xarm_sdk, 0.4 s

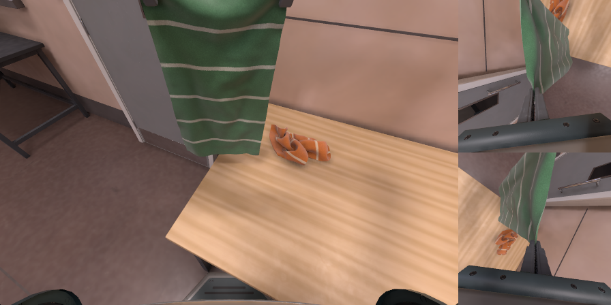R 589 -110 1353, 57 0 -82, 82 0 57, 3. L 590 152 1355, 58 -1 -82, -82 0 -58, 4. Base. Head 0 50. Camera 132 0 1434, 64 0 -77, 0 -100 0
right.set_servo_cartesian([588.5, -110.4, 1353.0, 145.1, 0.1, 89.9])
right.set_gripper_position(18)
left.set_servo_cartesian([590.2, 151.6, 1354.9, -144.8, -0.1, -90.3])
left.set_gripper_position(28)
base.move(0.0, 0.0, 0.0)
head.move(-0.1, 50.1)

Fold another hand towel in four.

right.set_servo_cartesian([588.5, -110.4, 1353.1, 145.0, 0.1, 89.8])
right.set_gripper_position(10)
left.set_servo_cartesian([590.2, 151.6, 1355.1, -144.7, 0.0, -90.4])
left.set_gripper_position(0)
